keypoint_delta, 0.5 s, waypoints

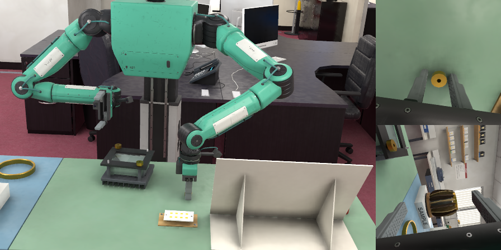R -319 625 1741, -13 0 -99, 0 -100 0, 110. L 34 792 1438, 0 100 0, 0 0 -100, 35. Base. Camera 805, 1 35 93, 100 -4 0

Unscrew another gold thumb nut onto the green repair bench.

R500500500 L481465512473501509527500495 B500500500
